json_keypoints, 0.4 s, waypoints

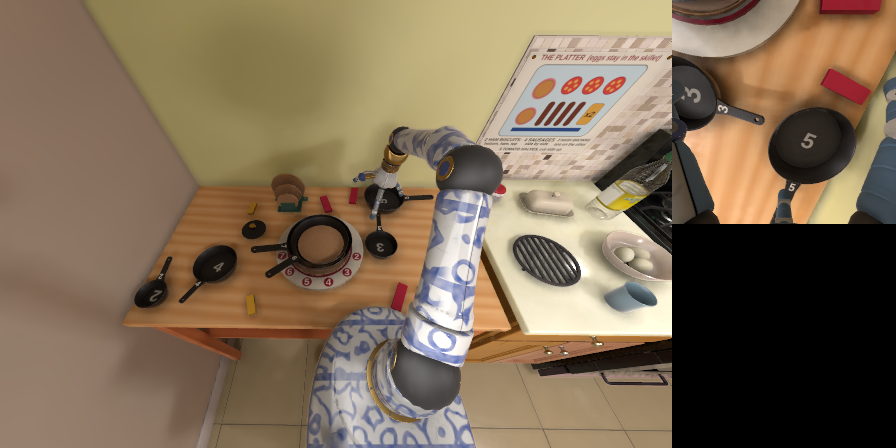R 622 1 98, 3 17 -98, 97 -24 -2, 142, tips 0 -106 130, 93 54 131, -93 54 131. Base. Head 0 52. Camera 16 151 708, 62 0 -78, 0 -100 0
{"arm": {"points": [618.6, -19.9, 216.3, 543.0, 20.2, 99.5, 700.3, -18.9, 96.7], "thumb": [0.0, -106.3, 129.5], "index": [93.0, 53.9, 130.7], "middle": [-92.6, 53.6, 130.9]}, "base": [0.0, 0.0, 0.000], "head": [-0.001, 0.902]}

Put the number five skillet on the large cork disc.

{"arm": {"points": [674.3, -45.6, 201.1, 599.2, -55.1, 77.6, 758.3, -24.6, 85.1], "thumb": [0.0, -106.8, 129.2], "index": [92.5, 53.2, 130.3], "middle": [-92.7, 53.6, 130.5]}, "base": [0.0, 0.1, 0.000]}
